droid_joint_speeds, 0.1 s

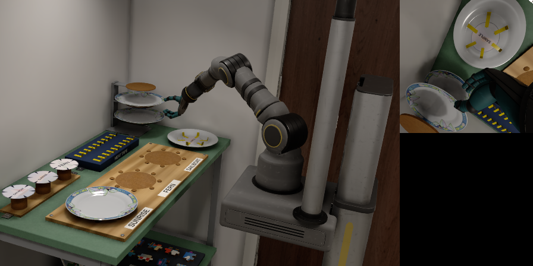R joints 28 54 -27 69 75 40 102, 591 -403 132, 97 -21 -14, -14 3 -99, 31, tips 12 18 105, 18 61 105, 3 61 105. Torso joints 540. Base. Camera -153 1400 731, 30 -89 -34, -94 -34 8

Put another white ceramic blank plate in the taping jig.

[0.00, 0.25, -0.05, -0.42, -0.10, 0.05, 0.30, 0.69, -0.001, 0.024, 0.000, 0.000, -0.020, 0.000, 0.000, -0.025, 0.000, 0.000, 0.000, 0.000, 0.00]
